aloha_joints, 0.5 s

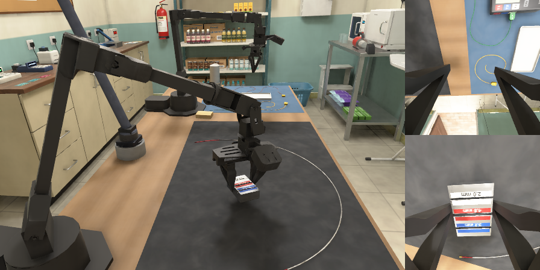R joints 38 23 93 0 68 96, 398 -206 48, -4 -4 -100, 84 53 -6, 50. L joints 0 -3 99 0 86 -1, 396 469 198, -2 -1 -100, 2 100 -1, 66. Camera 439 -779 450, -21 89 -42, 98 21 -4
[-0.003, -0.059, 1.722, 0.008, 1.503, -0.025, 1.00, 0.667, 0.397, 1.616, -0.007, 1.191, 1.678, 0.75]

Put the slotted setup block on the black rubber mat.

[-0.003, -0.059, 1.722, 0.008, 1.503, -0.025, 1.00, 0.647, 0.497, 1.558, -0.006, 1.155, 1.760, 0.60]
